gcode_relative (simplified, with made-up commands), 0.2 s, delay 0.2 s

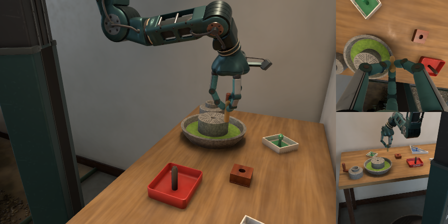R 437 -155 161, 0 0 -100, -83 -55 0, 8, tips 0 -12 151, 12 7 151, -9 5 151. Base. Camera 161 -771 399, 15 92 -37, 99 -17 -1

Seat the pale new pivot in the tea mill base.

G91 G1 X0.9 Y39.7 Z-5.8 A0.0 B0.0 C4.5 S34.0
